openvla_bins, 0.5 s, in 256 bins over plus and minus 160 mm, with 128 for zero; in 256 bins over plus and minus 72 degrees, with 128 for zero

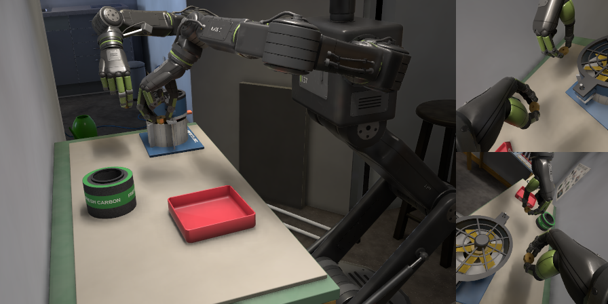R -272 -136 1246, 6 92 38, 27 35 -90, 18, tips 15 30 124, 23 64 125, 6 63 124, -10 43 56, -22 42 51. L -161 -88 1122, 4 92 39, 99 -9 9, 18, tips 14 -30 124, 24 -62 125, 7 -64 125, -10 -43 56, -22 -42 51. Base. Camera 486, -4 -92 -38

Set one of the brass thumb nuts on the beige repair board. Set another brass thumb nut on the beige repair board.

130 199 154 128 148 136 9 128 128 128 128 128 128 128 128 128 128 128 128 128 128 128 125 183 105 129 161 141 8 128 128 128 128 128 128 128 128 128 128 128 128 128 128 128 128 128 128
